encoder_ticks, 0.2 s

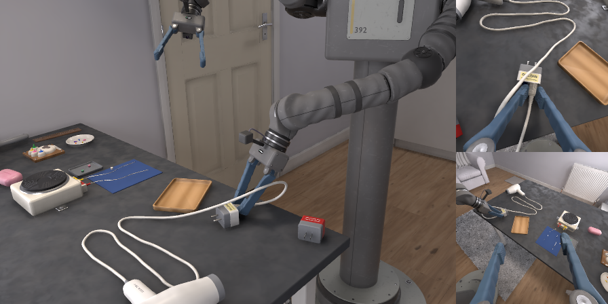R joints 116 11 98 130 51 139 145, 352 -538 313, 76 14 -63, 33 -93 19, 124. L joints 65 -14 -87 44 -141 55 9, 649 -234 27, 41 -37 -83, -67 -74 0, 15. Camera 1461 107 545, -84 -38 -39, -39 92 -5
3366,2170,3158,3528,2628,3626,3692,124,2790,1889,1055,2546,445,2672,2151,15

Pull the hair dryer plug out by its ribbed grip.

3367,2168,3160,3526,2631,3622,3682,124,2791,1893,1055,2554,445,2672,2149,0
